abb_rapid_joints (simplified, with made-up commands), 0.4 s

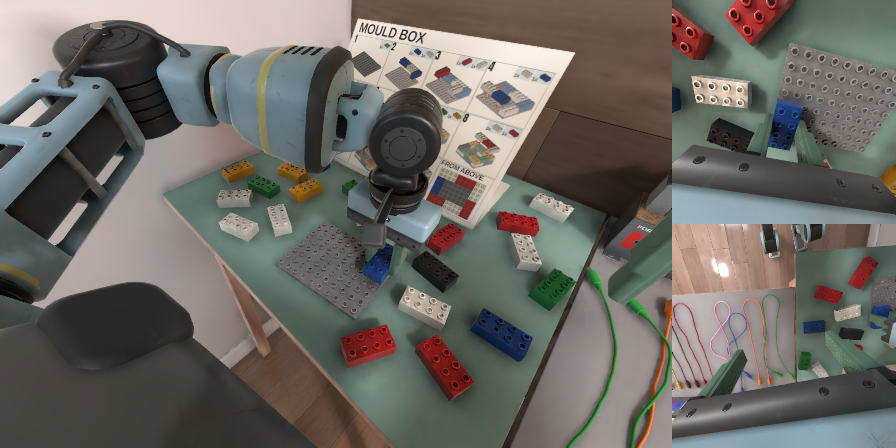R joints 153 32 -88 108 -59 99 -101, 417 -115 209, 0 0 -100, 0 100 0, 110. L joints 137 36 -102 110 100 -84 69, 478 145 30, -1 0 -100, 5 100 0, 31. Torso joints 320. Base. Head 35 44. Camera 209 47 375, 59 41 -69, 57 -82 0
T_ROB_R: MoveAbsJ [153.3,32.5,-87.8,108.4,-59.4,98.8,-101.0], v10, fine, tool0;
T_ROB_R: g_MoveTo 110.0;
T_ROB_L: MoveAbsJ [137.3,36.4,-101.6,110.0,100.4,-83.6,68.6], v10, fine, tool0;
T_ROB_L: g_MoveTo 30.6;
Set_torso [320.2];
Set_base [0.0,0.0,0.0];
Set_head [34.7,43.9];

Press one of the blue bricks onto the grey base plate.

T_ROB_L: MoveAbsJ [136.8,36.6,-101.8,110.1,99.7,-83.2,68.6], v10, fine, tool0;
T_ROB_L: g_MoveTo 0.0;
Set_base [-0.1,0.2,0.0];
